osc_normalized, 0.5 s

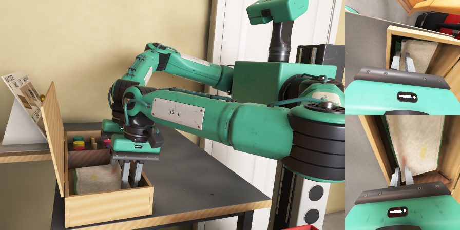R 615 106 47, 12 2 -99, 98 15 12, 14. L 589 269 47, 12 1 -99, 98 16 12, 15. Base. Camera 632 881 351, -22 -96 -20, -98 21 6

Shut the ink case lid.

[-0.040, -0.007, 0.055, -0.032, 0.215, 0.013, 0.74, -0.046, -0.002, 0.049, -0.026, 0.196, 0.001, 0.73, 0.000, 0.000, 0.000]
